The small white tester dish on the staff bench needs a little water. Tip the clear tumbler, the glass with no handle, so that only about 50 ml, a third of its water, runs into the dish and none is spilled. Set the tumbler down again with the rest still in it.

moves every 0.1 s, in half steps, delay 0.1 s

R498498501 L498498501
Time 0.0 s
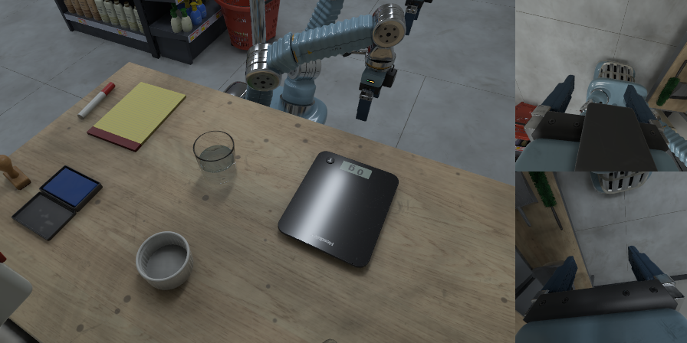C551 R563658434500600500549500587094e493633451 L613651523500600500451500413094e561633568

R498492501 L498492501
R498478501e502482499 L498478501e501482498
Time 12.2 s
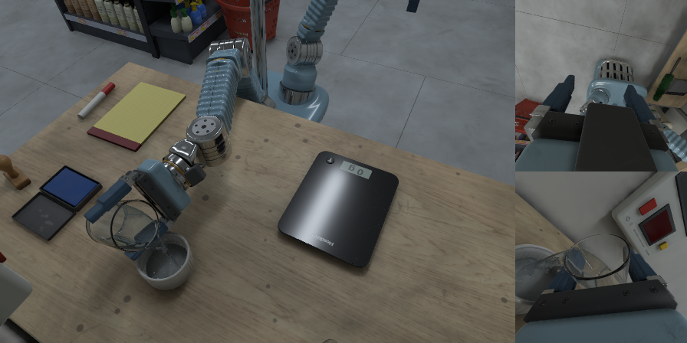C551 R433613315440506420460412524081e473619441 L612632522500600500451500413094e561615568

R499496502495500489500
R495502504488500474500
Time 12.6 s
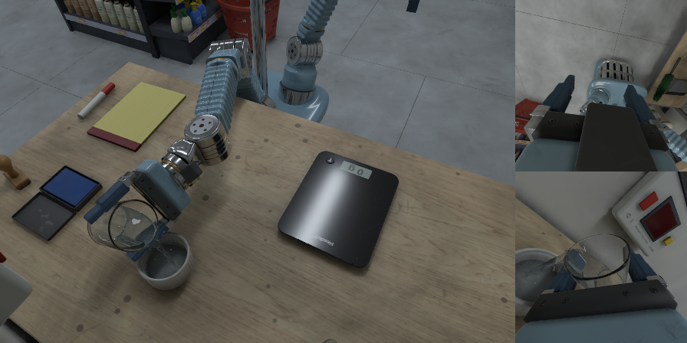C551 R433614315441509420450418528081e473619441 L612632522500600500451500413094e561615568

R497498505485500465500
R498488507485500465500
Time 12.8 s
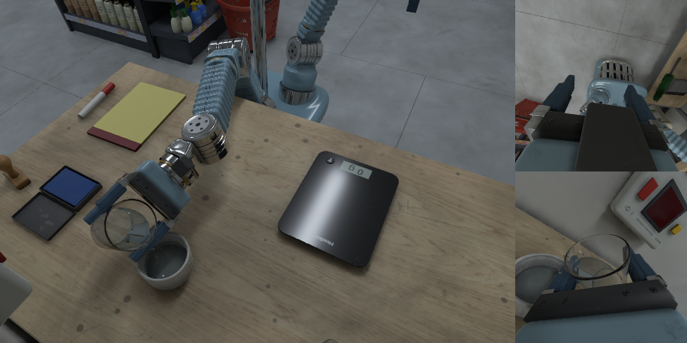C551 R432615315442512419438429534081e472619442 L612632522500600500451500413094e561615568

R501478512486500467500
R504474522487500469500
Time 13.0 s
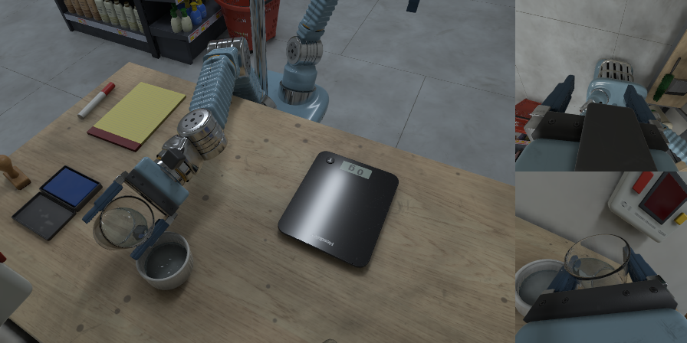C551 R432614315443514419432437537081e472619442 L612632522500600500451500413094e561615568

R512470534487500469500
R522470548487500469500
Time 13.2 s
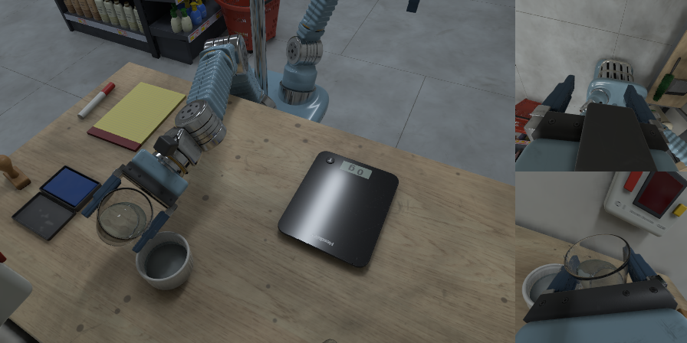C551 R433612318445516418425446539081e470619443 L612632522500600500451500413094e561615568

R538476564487498470500
R550482577488498472500e417504558
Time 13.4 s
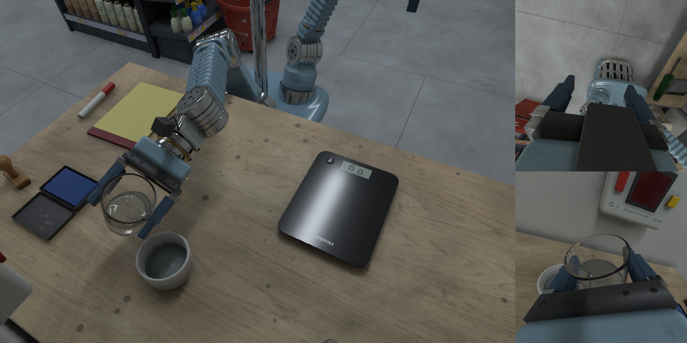C551 R437609324448519417419460542081e462618450 L612632522500600500451500413094e561615568

R560490584488498474500
R567500587489498476500
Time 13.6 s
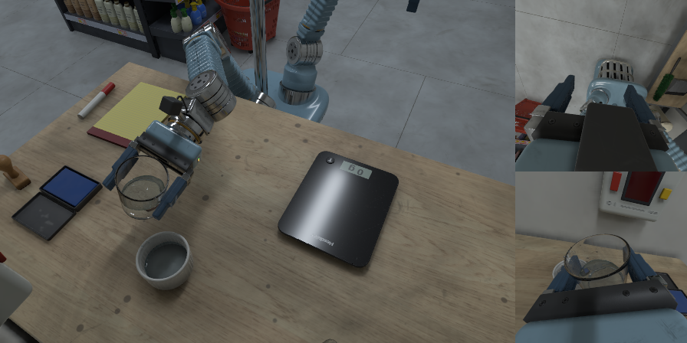C551 R442608330450520416416467543081e457618454 L612632522500600500451500413094e561615567

R570512588489498478500
R567522587492498479500
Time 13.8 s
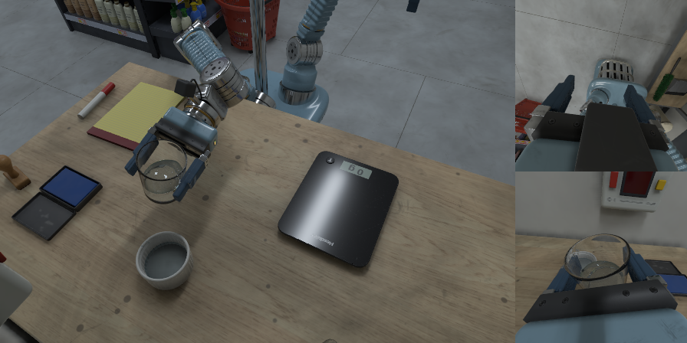C551 R449609339452520415413476543081e450619459 L612632522500600500451500413094e561615567

R560530576492498479500
R555538567492500479500
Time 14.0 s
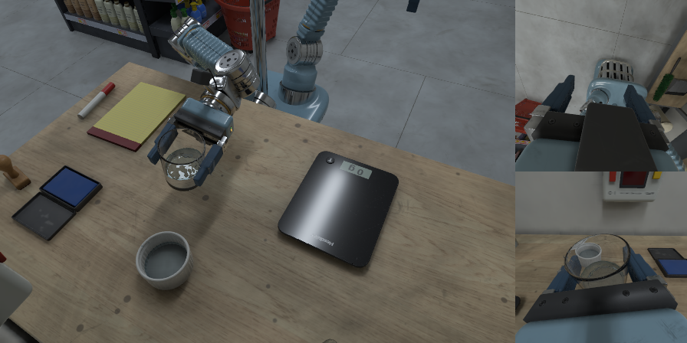C551 R457613349455521413411486543081e444621467 L612632522500600500451500413094e561615567

R545542554494500481500e473510521
R533542540495498485500
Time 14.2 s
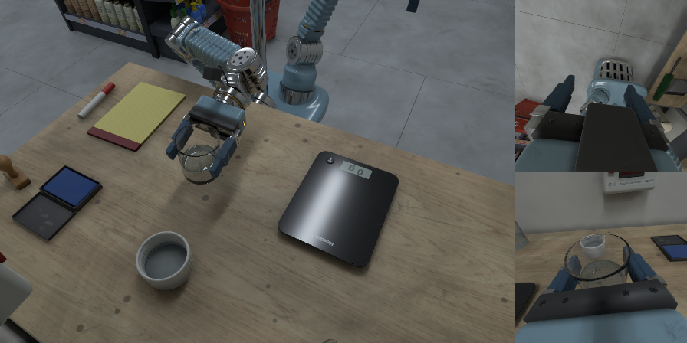C551 R462617355456522413410493543081e442621469 L612632522500600500451500413094e561615567

R521538527497498488500
R514534519498500492500
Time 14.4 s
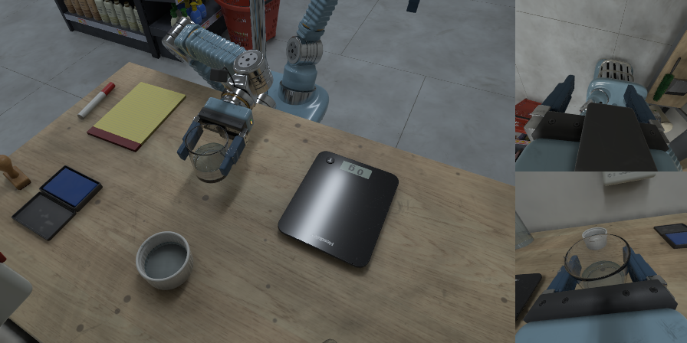C551 R464622357458522412410498543081e439622470 L612632522500600500451500413094e561615568

R508526512499500496500
R504518507
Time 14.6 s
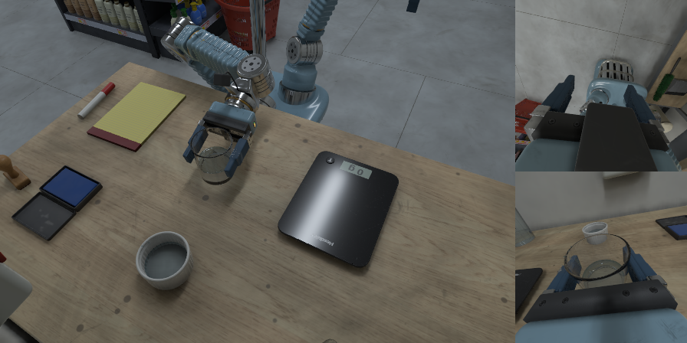C551 R465624358458522412410499543081e439622471 L612632522500600500451500413094e561615568

R501510504
hold
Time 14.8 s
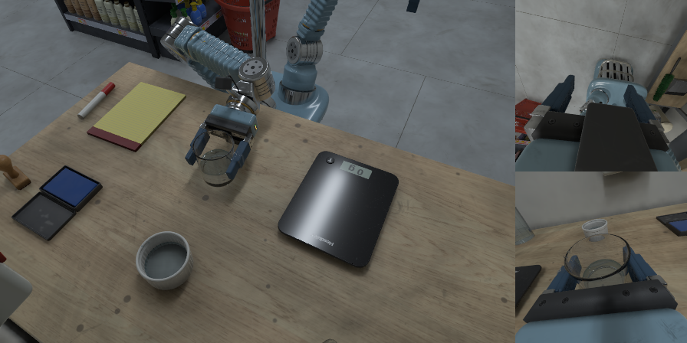C551 R465627359458522412410499543081e439623471 L612632522500600500451500413094e561615568

R499498502
hold
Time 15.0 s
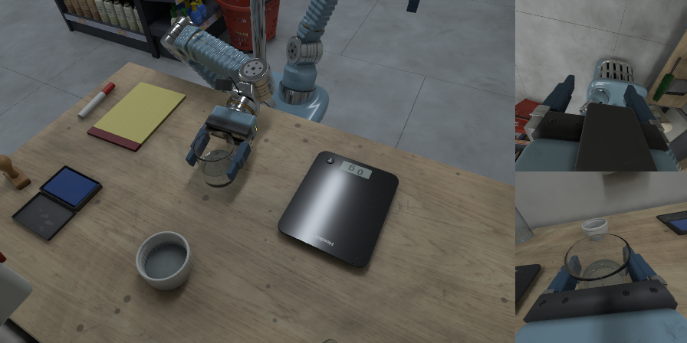C551 R465627359458522412410499543081e439623471 L612632522500600500451500413094e561615568

hold
R499496502
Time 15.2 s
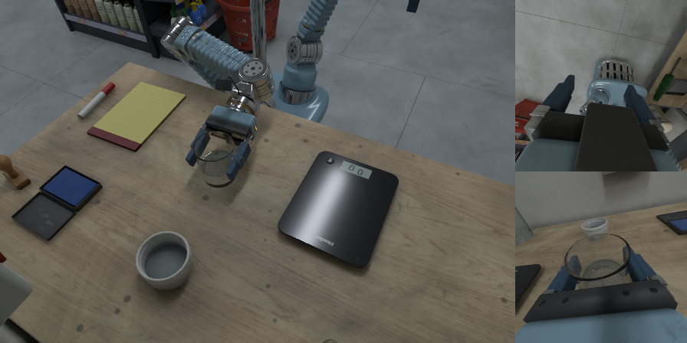C551 R465627359458523412410500543081e439623471 L612632522500600500451500413094e561615568

hold
hold
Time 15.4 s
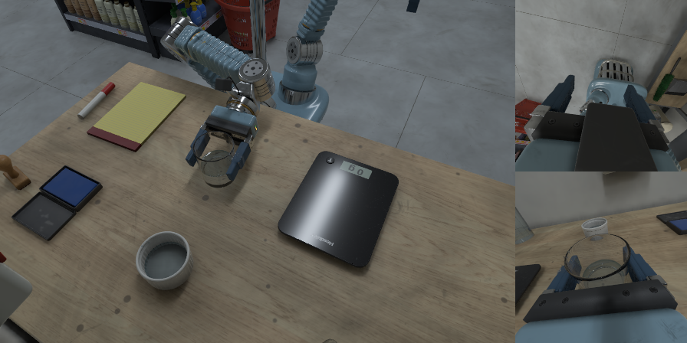C551 R465627358458523412410500543081e439623471 L612632522500600500451500413094e561615568

hold
R499496502500500500513
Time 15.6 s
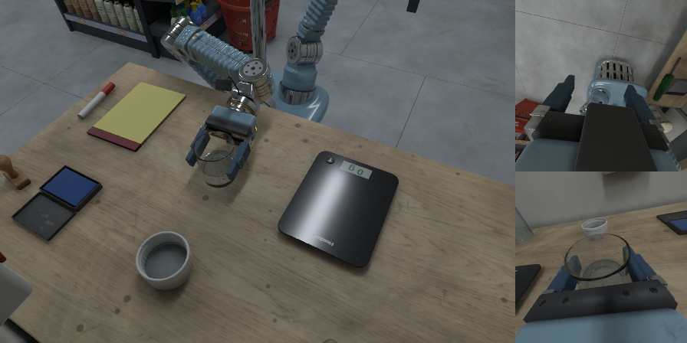C551 R465627358458523412410500543081e439623471 L612632522500600500451500413094e561615568

hold
hold
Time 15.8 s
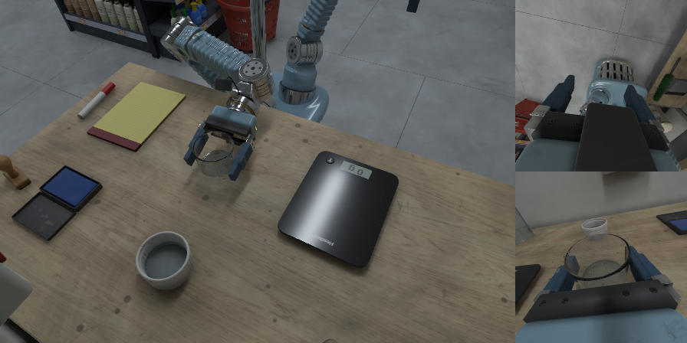C551 R465627359458523412410500543094e439623471 L612632522500600500451500413094e561615568

hold
R502496506
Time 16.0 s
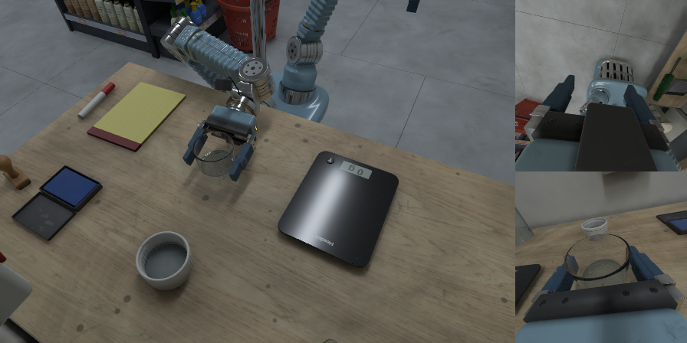C551 R465627359458523412410500543094e439623471 L612632522500600500451500413094e561615568

R505494517
R511492532498500499500
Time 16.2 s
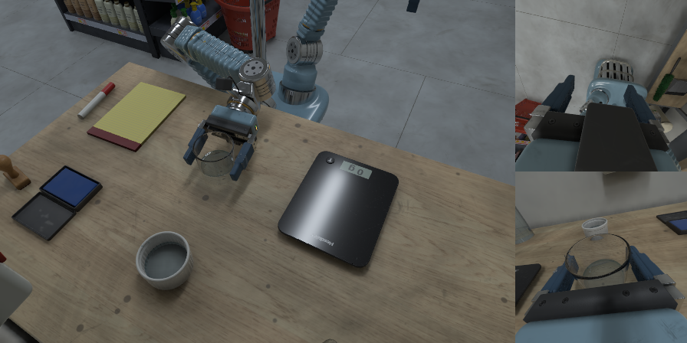C551 R466627360458523412410499543094e439623472 L612632522500600500451500413094e561615568

R519484551
R528476567
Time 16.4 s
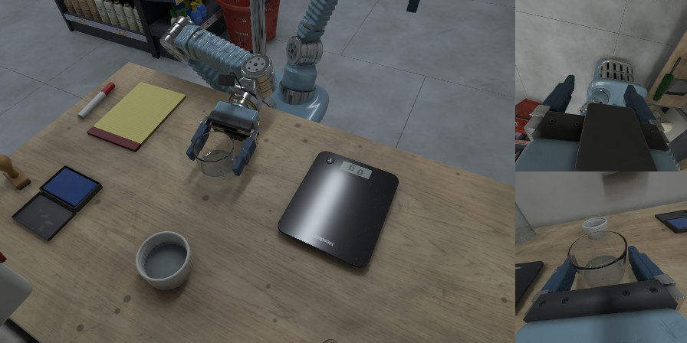C551 R467626363458522412410500543094e438623472 L612632522500600500451500413094e561615568

R533466578
R534460582
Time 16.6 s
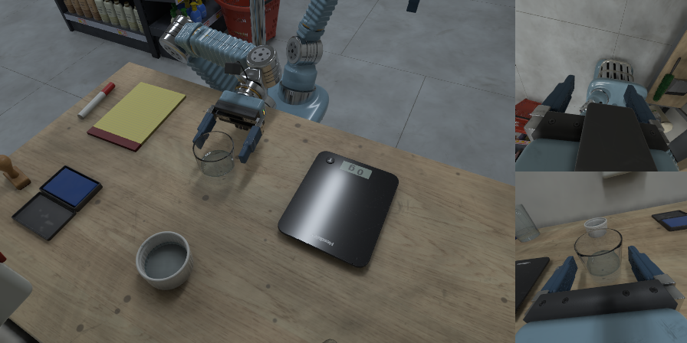C551 R472623372459522412409500542094e437624476 L612632522500600500451500413094e561615567

R533454578
R530454568e502498501
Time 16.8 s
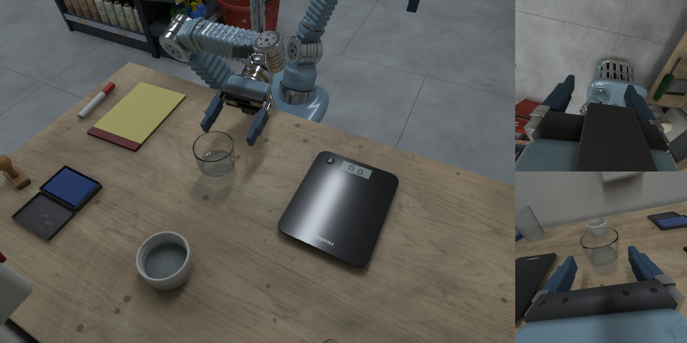C551 R475619380459522412409500542094e437624477 L612632522500600500451500413094e561615567

R521462550
R514474533
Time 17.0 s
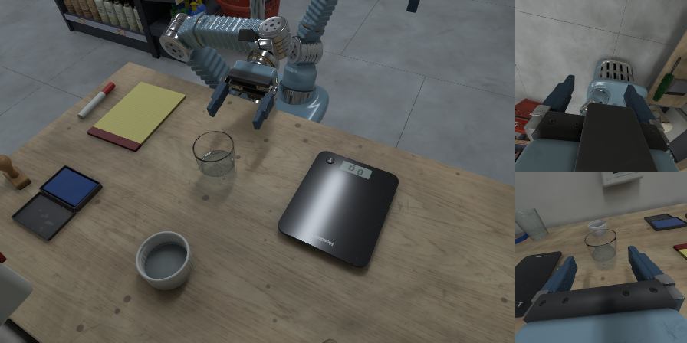C551 R478616384459522412409500542094e437624477 L612632522500600500451500413094e561615568

R505484515
hold
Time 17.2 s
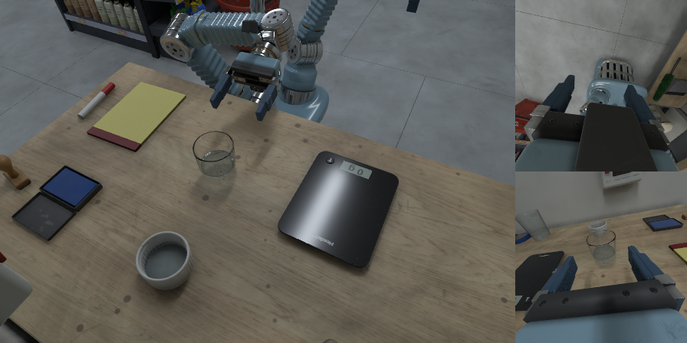C551 R479613387459522412410500543094e437623477 L613632522500600500451500413094e561615568

hold
R499498502
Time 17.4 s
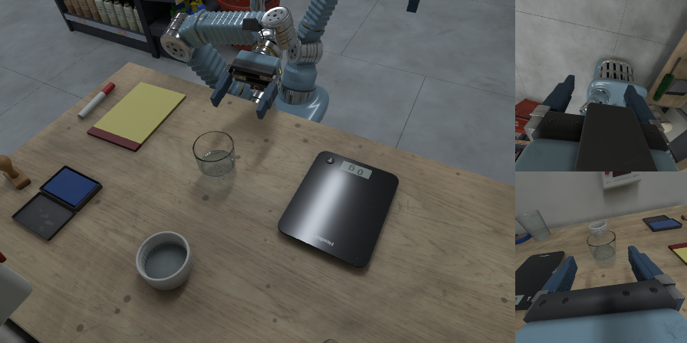C551 R479613387458522412410500543094e437623477 L612632522500600500451500413094e561615568

hold
hold
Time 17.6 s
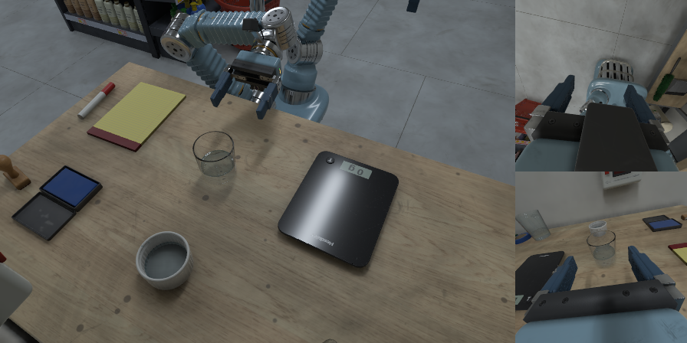C551 R479613387458522412410500543094e437623477 L612632522500600500451500413094e561615568

hold
hold
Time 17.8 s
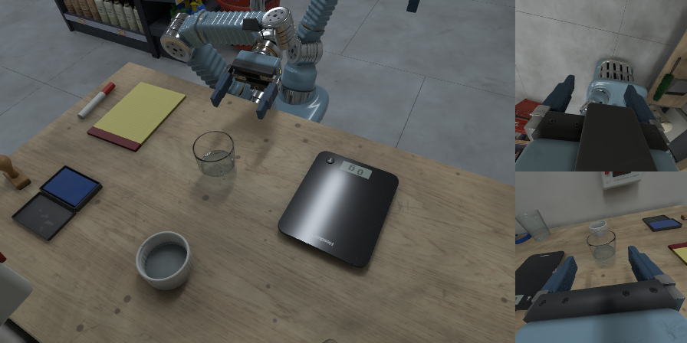C551 R479613387458522412410500543094e437623477 L612632522500600500451500413094e561615568

hold
hold
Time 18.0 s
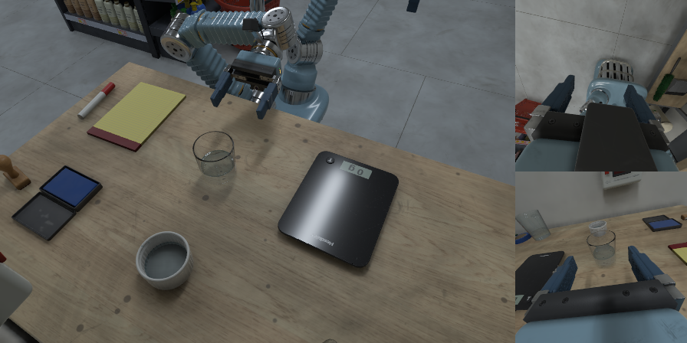C551 R479613387458522412410500543094e437623477 L612632522500600500451500413094e561615568

hold
hold
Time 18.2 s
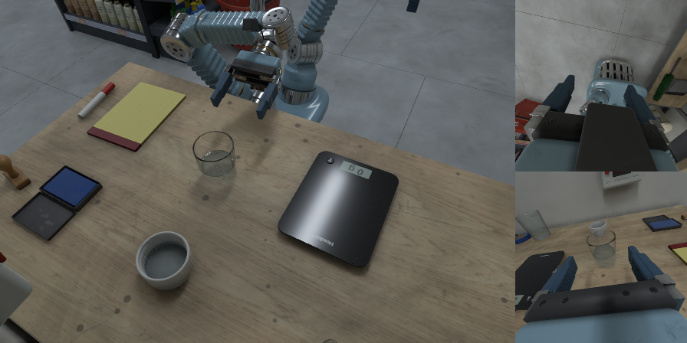C551 R479613387458522412410500543094e437623477 L612632522500600500451500413094e561615568

hold
hold
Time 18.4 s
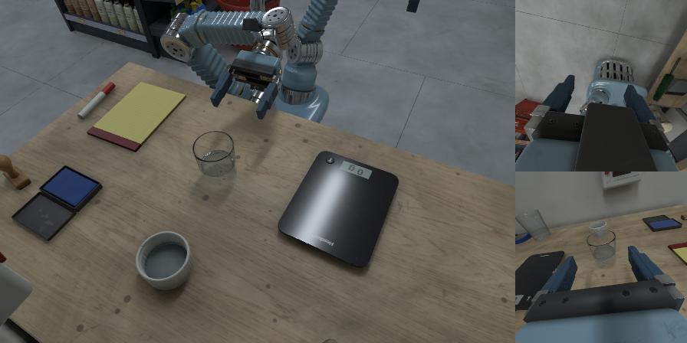C551 R479613387458522412410500543094e437623477 L612632522500600500451500413094e561615568

hold
hold
